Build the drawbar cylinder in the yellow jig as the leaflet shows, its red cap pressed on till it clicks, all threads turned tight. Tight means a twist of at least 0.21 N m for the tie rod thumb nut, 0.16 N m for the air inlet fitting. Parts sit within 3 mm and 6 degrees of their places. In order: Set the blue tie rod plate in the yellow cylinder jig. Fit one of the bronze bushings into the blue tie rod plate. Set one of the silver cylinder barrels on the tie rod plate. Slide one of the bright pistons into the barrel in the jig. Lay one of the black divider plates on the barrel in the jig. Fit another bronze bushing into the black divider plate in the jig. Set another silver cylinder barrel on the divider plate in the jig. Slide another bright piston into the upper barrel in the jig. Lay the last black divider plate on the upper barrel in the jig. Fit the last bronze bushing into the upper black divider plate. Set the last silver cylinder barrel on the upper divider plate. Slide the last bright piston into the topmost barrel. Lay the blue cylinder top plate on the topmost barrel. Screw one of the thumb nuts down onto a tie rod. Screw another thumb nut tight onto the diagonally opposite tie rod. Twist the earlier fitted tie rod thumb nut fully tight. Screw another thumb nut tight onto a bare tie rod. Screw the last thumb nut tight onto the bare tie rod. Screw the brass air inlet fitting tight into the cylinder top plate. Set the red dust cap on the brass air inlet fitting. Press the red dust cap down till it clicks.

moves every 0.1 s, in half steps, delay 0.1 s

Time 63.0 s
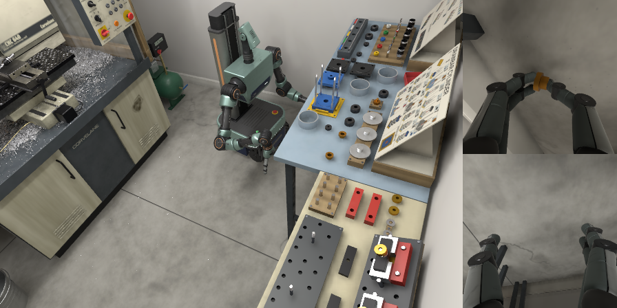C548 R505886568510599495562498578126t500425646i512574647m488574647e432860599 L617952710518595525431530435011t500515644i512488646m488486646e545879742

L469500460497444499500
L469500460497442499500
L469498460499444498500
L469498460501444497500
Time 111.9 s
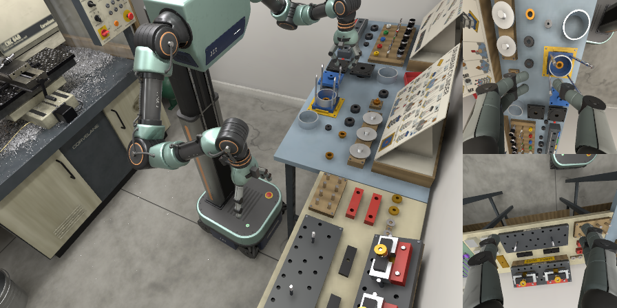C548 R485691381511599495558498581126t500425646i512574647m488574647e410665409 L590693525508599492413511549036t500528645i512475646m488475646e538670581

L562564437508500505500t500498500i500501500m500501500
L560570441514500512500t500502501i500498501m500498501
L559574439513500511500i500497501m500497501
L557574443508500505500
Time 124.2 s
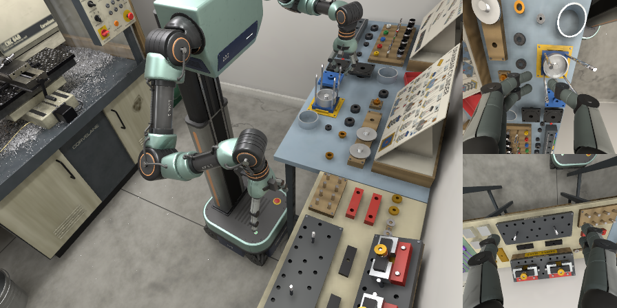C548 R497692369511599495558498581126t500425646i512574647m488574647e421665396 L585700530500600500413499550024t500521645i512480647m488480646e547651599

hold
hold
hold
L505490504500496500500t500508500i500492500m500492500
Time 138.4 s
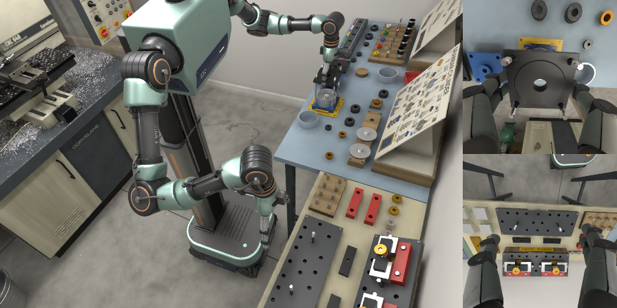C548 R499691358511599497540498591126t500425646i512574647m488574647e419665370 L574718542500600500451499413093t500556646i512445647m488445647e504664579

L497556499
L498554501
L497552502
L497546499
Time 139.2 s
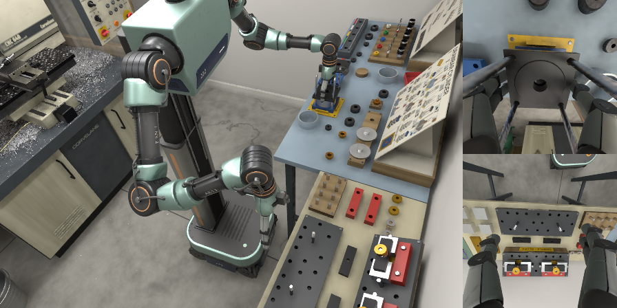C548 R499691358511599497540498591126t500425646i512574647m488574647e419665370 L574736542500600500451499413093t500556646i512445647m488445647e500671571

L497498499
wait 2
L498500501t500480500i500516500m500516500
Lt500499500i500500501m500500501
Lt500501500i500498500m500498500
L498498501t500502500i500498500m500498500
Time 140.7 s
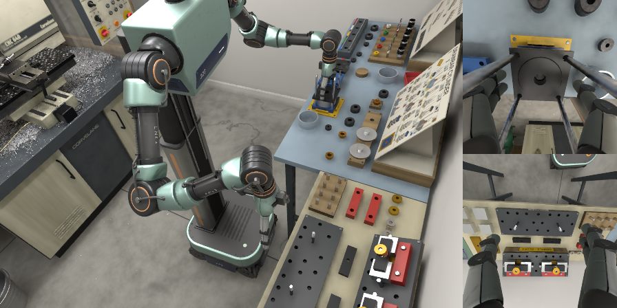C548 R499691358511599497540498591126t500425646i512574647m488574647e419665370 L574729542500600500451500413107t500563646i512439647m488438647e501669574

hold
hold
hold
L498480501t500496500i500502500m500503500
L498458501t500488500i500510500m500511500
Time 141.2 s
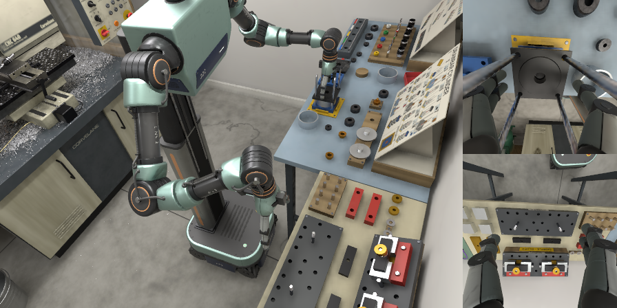C548 R499692358511599497540498591126t500425646i512574647m488574647e419665370 L574728542500600500451500413106t500562646i512439647m488439647e501669574

L498430501
L498406501t500492500i500510500m500511500
L498390501t500495500i500510500m500511500
L499390498t500496500i500510500m500511500
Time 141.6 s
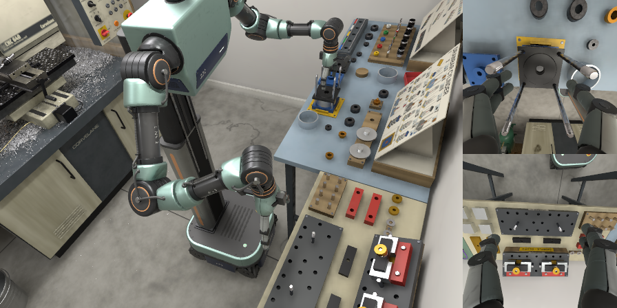C548 R499691358511599497540498591126t500425646i512574647m488574647e419665370 L574713542500600500451500413084t500551646i512450647m488451647e505661582

L499400487t500494500i500511500m500511500
L500414469500500500500t500493500i500511500m500511500
L503442440495502491500t500492500i500512500m500512500
L506470413491502485500t500492500i500505500m500505500
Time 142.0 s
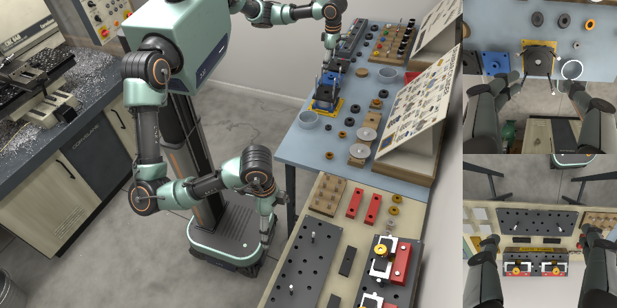C548 R499691358511599497540498591126t500425646i512574647m488574647e419665370 L575693535503600498450500413060t500543646i512465647m488466647e512658581

L507504400491502485500t500489500i500506500m500505500
L509530402495500487500t500497500i500504499m500504499
L508554409t500487497i500513497m500513497
L508568420502500503500t500495500i500502500m500501500
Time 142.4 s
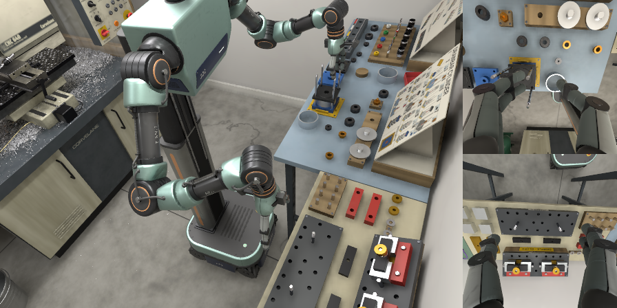C548 R499691358511599497540498591126t500425646i512574647m488574647e419665370 L577696516512599494450500413047t500535646i512471647m488471647e509674555

L507578426507502512500t500488498i500508499m500507499
L508580428510502517500t500501501i500496501m500495501
L508582428508502514500
L507582430
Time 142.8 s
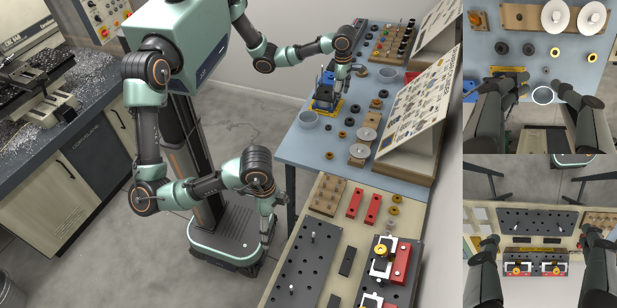C548 R499692358511599497540498591126t500425646i512574647m488574647e419665370 L579716498500600499449500414037t500528645i512474646m488474646e508678529

L504586444
L501586460500500500500
L500570477i500499500
L502546492
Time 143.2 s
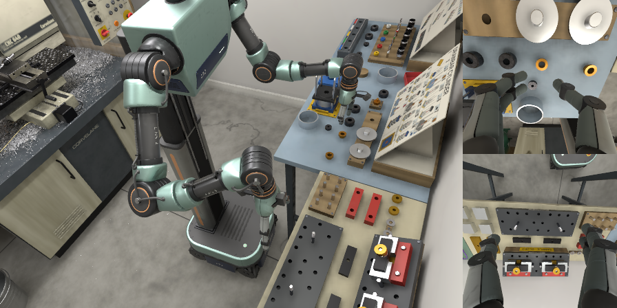C548 R498692358511599497540498591126t500425646i512574647m488574647e419665369 L580733488499600500449500414041t500530645i512472647m488472646e507678520

L500524500
hold
hold
hold
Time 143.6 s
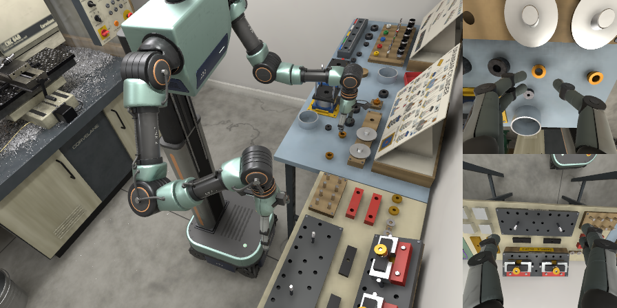C548 R499692358511599497540498591126t500425646i512574647m488574647e419665369 L580736488500600500449500414041t500530645i512471647m488471646e507678519

hold
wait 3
L499498503
L500500504
hold
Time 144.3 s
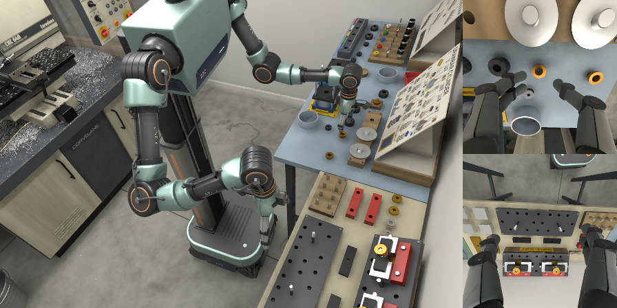C548 R499692358511599497540498591126t500425646i512574647m488574647e419665369 L580736488500600500449500414041t500530645i512471647m488471646e507678520

hold
hold
L499512503
L501530502
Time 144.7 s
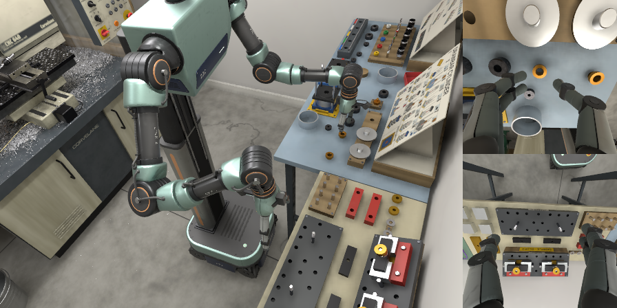C548 R498692358511599497540498591126t500425646i512574647m488574647e419665369 L581739488500600500449500414041t500530645i512471647m488471646e507678520

L501544502
L499548503
L499540503
L499526503499500498500
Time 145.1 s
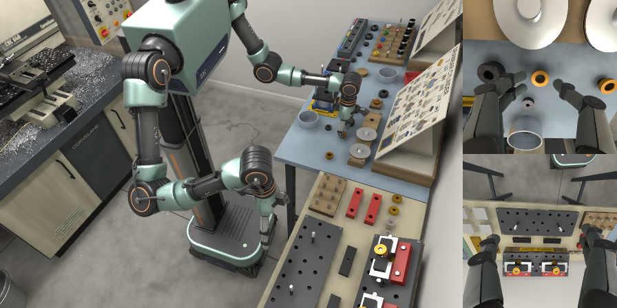C548 R499692358511599497540498591126t500425646i512574647m488574647e419665369 L581748488500600500449500414041t500530645i512471647m488471646e508677519

L498510501
hold
L498498501
hold
Lt500496500i500504500m500504500
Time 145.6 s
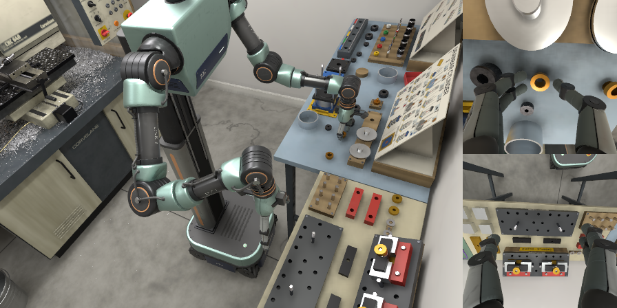C548 R498692358511599497540498591126t500425646i512574647m488574647e419665369 L581749488500600500449500414041t500530645i512471647m488472646e508678519

L498500501t500488500i500512500m500512500
L497504499t500488500i500512500
Lt500488500i500512500m500512500
Lt500499499i500501499m500501499
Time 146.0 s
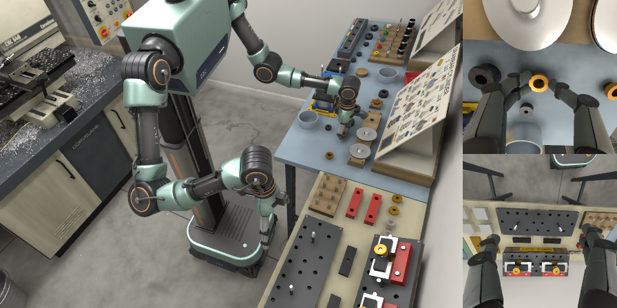C548 R498692358511599497540498591126t500425646i512574647m488574647e419665369 L581749488500600500449500414024t500521646i512480648m488480647e508677519

L497500502t500495497i500503498m500504498
Lt500490495i500506496m500507496
Li500507497
L498496501t500489497i500508498m500509498
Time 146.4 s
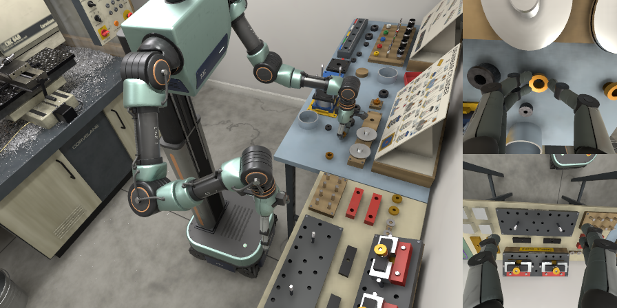C548 R499692358511599498540498591126t500425646i512574647m488574647e419665369 L580750488500600500449500414023t500520645i512480646m488480646e508678519

L497480502t500490497
L499458505
L499430514m500509497
L500406523
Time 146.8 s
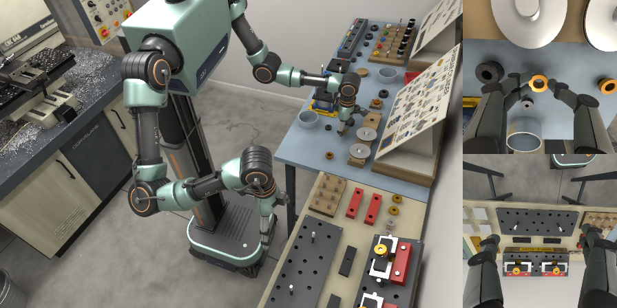C548 R499692358511599498540498591126t500425646i512574647m488574647e419665369 L580739490500600500449500414023t500520645i512480646m488480647e507678521

L497398537
L496398547
L492406556
L492408561499498498500
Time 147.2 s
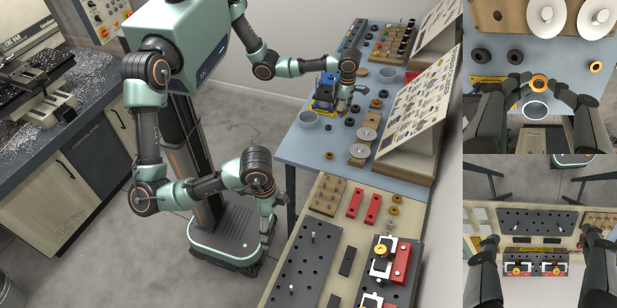C548 R498692358511599498540498591126t500425646i512574647m488574647e419665369 L579720498501600500449500414023t500520645i512480646m488480647e507679529

L491406563494498490500
L490408564490500483500
L487410568490500483500
L488412570493500488500
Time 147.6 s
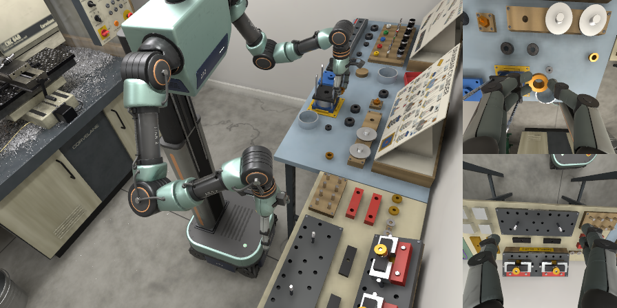C548 R498691358511599498540498591126t500425646i512574647m488574647e419665369 L577699513512599493450501414023t500520645i512480646m488480647e508676550

L488424577498498497500
L490444588502498508500
L489474595509500518500
L490500597511500522500
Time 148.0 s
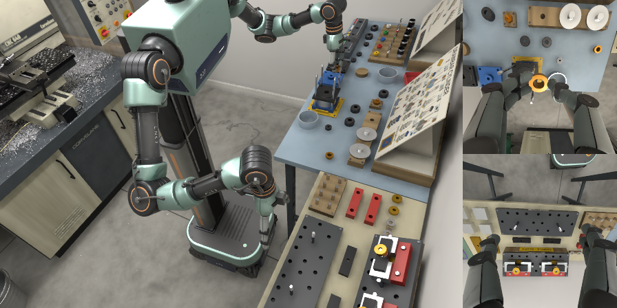C548 R499691358511599497540498591126t500425646i512574647m488574647e419665370 L575689529508600496450500413023t500520645i512480646m488480647e513661576

L489534579508498516500
L491562555504498507500
L493586527
L496600509
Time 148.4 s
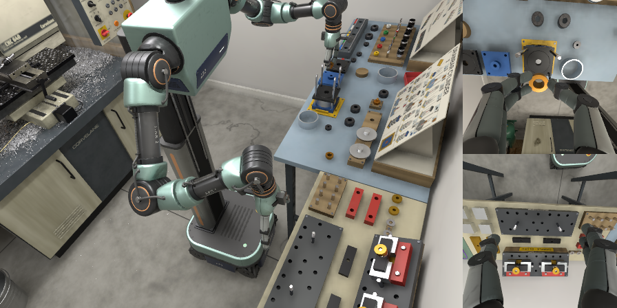C548 R498691358511599497540498591126t500425646i512574647m488574647e419665369 L574704542500600500451500413023t500520645i512480646m488480647e508656585

L497606499
L499600498
L497574499
L496548500
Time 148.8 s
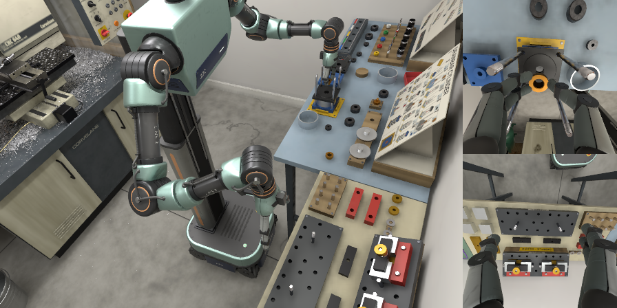C548 R499692358511599497540498591126t500425646i512574647m488574647e419665370 L574723541500600500451500413023t500520645i512480646m488480647e502667577

L497522502
L498504501
hold
hold
hold
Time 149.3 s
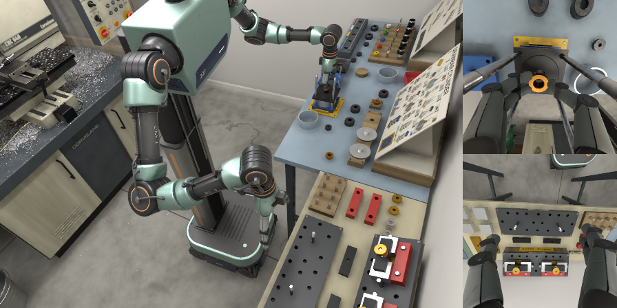C548 R499691358511599497540498591126t500425646i512574647m488574647e419665370 L574725541500600500451500413023t500520645i512480646m488480647e501668575

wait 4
L497498499
hold
hold
hold
L497508499
L497520499
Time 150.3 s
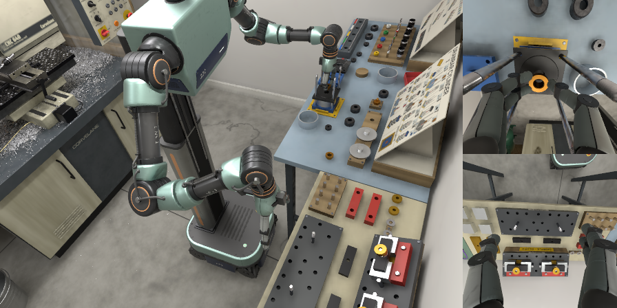C548 R499691358511599497540498591126t500425646i512574647m488574647e419665370 L574725541500600500451500413023t500520645i512480646m488480647e501668575

L497522499
L497518499
L498514501
L498512501
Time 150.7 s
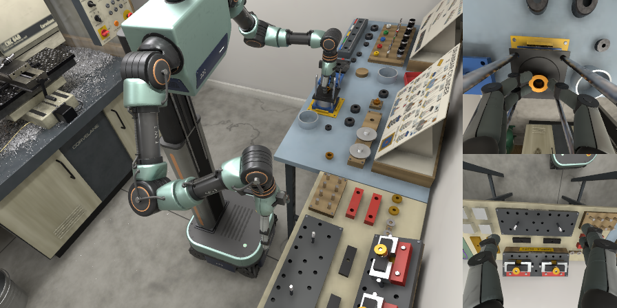C548 R499691358511599497540498591126t500425646i512574647m488574647e419665370 L574730541500600500451500413023t500520645i512480646m488480647e500670573

L497506499
hold
hold
L498500501t500493498i500506499m500507498
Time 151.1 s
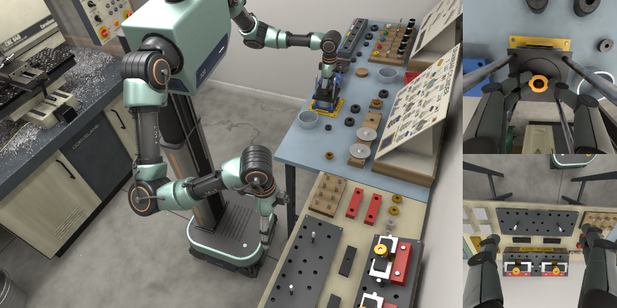C548 R499691358511599497540498591126t500425646i512574647m488574647e419665370 L574731541500600500451500413023t500520645i512480646m488480646e500670572

Lt500497499i500502499m500502499
Lt500501500i500499500m500499500
L498496501t500502500i500498500m500498500
L498480501t500503500i500497500m500497500
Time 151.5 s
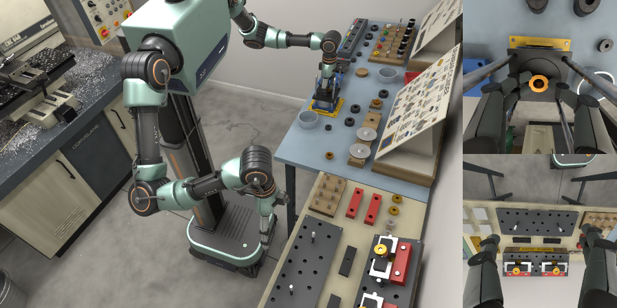C548 R498692358511599497540498591126t500425646i512574647m488574647e419665370 L574731541500600500451500413026t500522645i512479647m488479647e500670572

L498458501t500504500i500496500m500496500
L498428501t500512500i500488500m500489500
L498406501t500519500i500481500m500481500
L498390501t500524500i500476500m500476500
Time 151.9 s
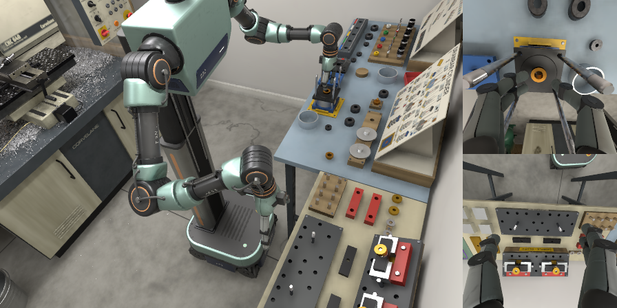C548 R499691358511599497540498591126t500425646i512574647m488574647e419665370 L574715541501600500451500413056t500538646i512464647m488464647e503665578

L496388500t500524500i500475500m500475500
L488402491
L476424479
L455452457498502501500
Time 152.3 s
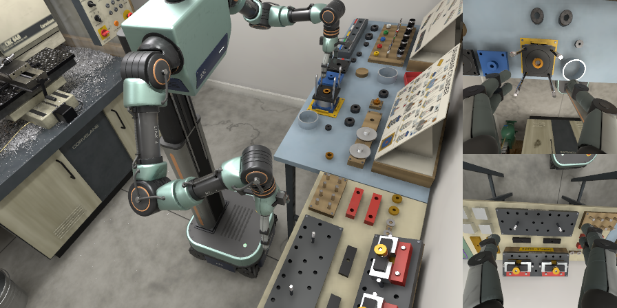C548 R499691358511599497540498591126t500425646i512574647m488574647e419665370 L570696538501600500451500413096t500557646i512444647m488444647e508656585

L437478438497502499500
L426502428495502496500
L425520426492502491500
L435548439
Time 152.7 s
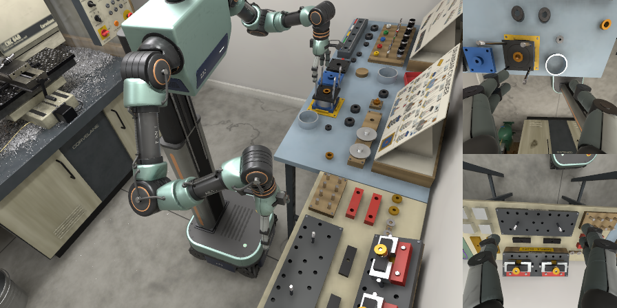C548 R499692358511599497540498591126t500425646i512574647m488574647e419665370 L558697524504600497449499414097t500557646i512443647m488443647e501666578

L450576451
L469596467504502507500
L482606483509502511500
L489606490
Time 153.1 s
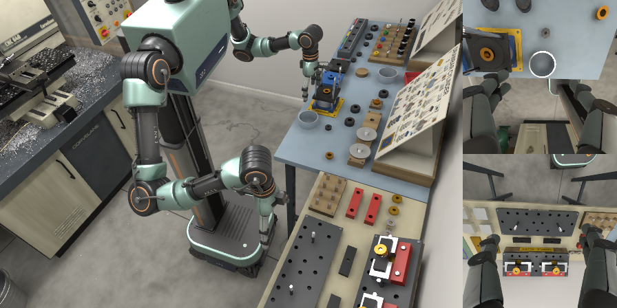C548 R498691358511599497540498591126t500425646i512574647m488574647e420665370 L550716516501600499449499414097t500558646i512443647m488443647e486681558

L490600492
L492580498
L496548500
L497524502
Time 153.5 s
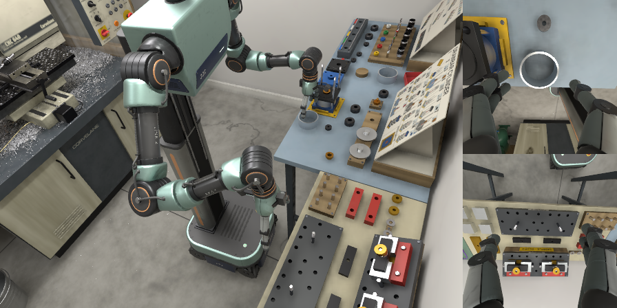C548 R498691358511599497540498591126t500425646i512574647m488574647e419665370 L549733515500600500448500414097t500558646i512443647m488443647e479683552

L498508501
hold
hold
hold
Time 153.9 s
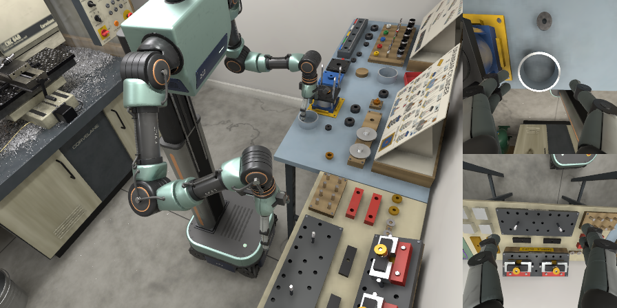C548 R499692358511599497540498591126t500425646i512574647m488574647e419665370 L549734515500600500449500414097t500558646i512443647m488443647e478683552

hold
hold
L501514502
L501530502
L498544501
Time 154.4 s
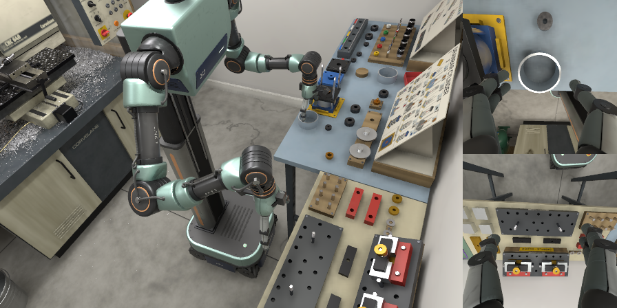C548 R498692358511599497540498591126t500425646i512574647m488574647e419665370 L549739515500600499449500414097t500558646i512443647m488443647e478683551

L498548501
L498542501500500500500
L498528501
L499512503
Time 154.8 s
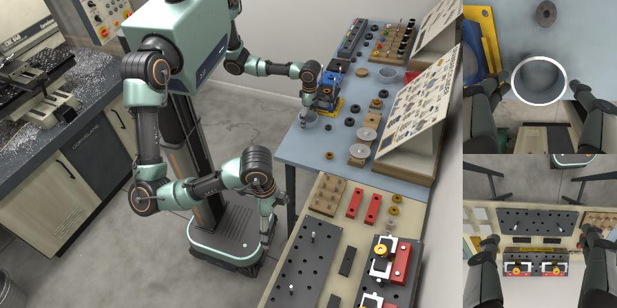C548 R498692358511599497540498591126t500425646i512574647m488574647e419665370 L549747515500600500449500414097t500558646i512443647m488443647e477684549

L499502503
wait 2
Lt500490500i500508500m500508500
Lt500486500i500511500m500511500
Li500511500m500511500
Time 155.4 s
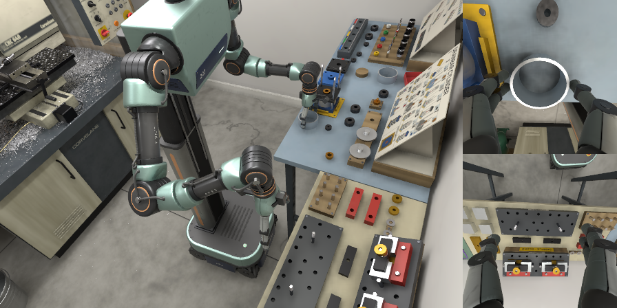C548 R498692358511599497540498591126t500425646i512574647m488574647e419665370 L549747515500600500449500414088t500552646i512447647m488447647e477684549

Lt500506500i500499500m500499500
Lt500500501i500504500m500503500
Lt500492500i500508500m500508500
Lt500485500i500512500m500512500
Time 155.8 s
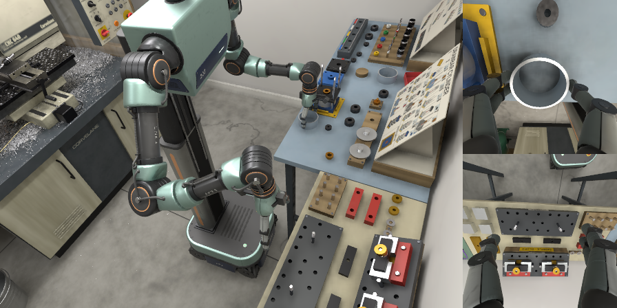C548 R498692358511599497540498591126t500425646i512574647m488574647e419665370 L549747515500600500449500414083t500551646i512451647m488451647e477684549

hold
L498488501t500484498i500514499m500514499
L498472501i500514499
L499446503
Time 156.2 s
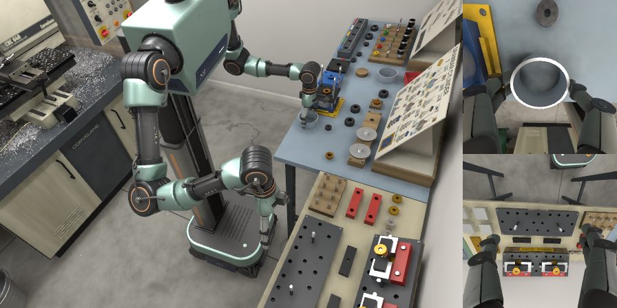C548 R499692358511599497540498591126t500425646i512574647m488574647e419665370 L549744515500600500449500414081t500551645i512452647m488453647e477684550

L502416503t500483499
L503398505
L505392509
L505390509499500498500
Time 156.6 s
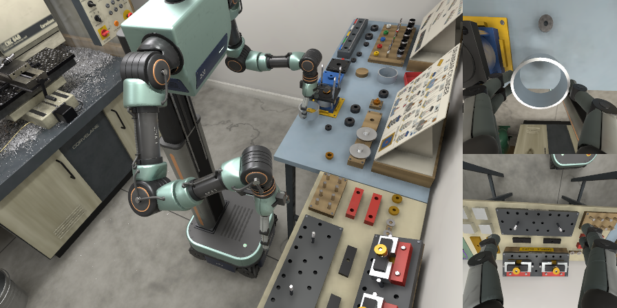C548 R498692358511599497540498591126t500425646i512574647m488574647e419665370 L550725516501600500449500414081t500551645i512453647m488453646e482682555

L506388510494500494500
L508392514492500491500
L510392517492500491500
L522402529
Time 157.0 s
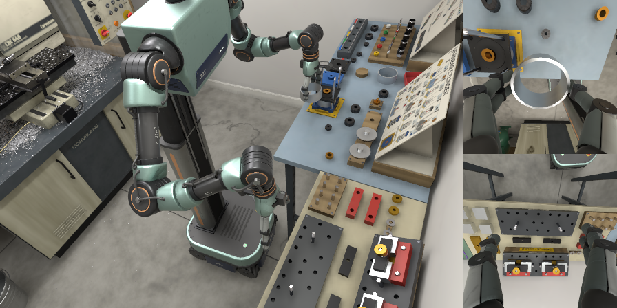C548 R499692358511599498540498591126t500425646i512574647m488574647e419665370 L552702518507600495449499414081t500551645i512453647m488453646e493674570

L539416546499498503500
L558446561505498509500
L569472573509498511500
L570490574508498509500
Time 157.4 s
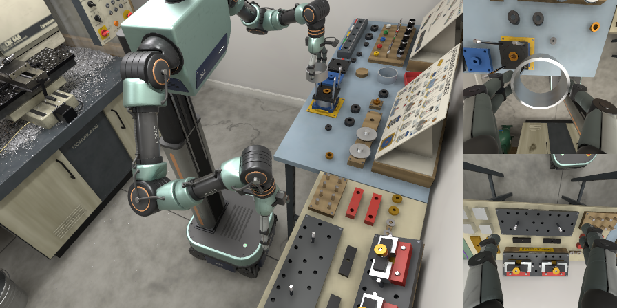C548 R499691358511599497540498591126t500425646i512574647m488574647e419665370 L564689531502600498450500414081t500551645i512453647m488453646e509656585

L561502566
L542514550
L520526530
L505524513
